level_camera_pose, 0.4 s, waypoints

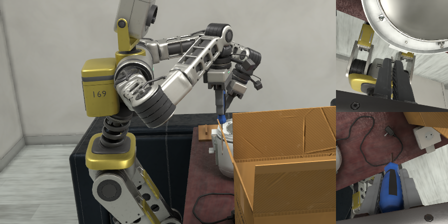R 120 454 1294, 0 100 0, -29 0 -96, 24. L 156 582 1638, -49 87 -4, 9 0 -100, 5. Base. Camera 817, -2 33 94, 100 7 0
R530613573500600500471500404024 L539646660451587496509500400005 B500500500

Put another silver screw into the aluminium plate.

R530613574500600500471500404000 L537646699458589480544500410006
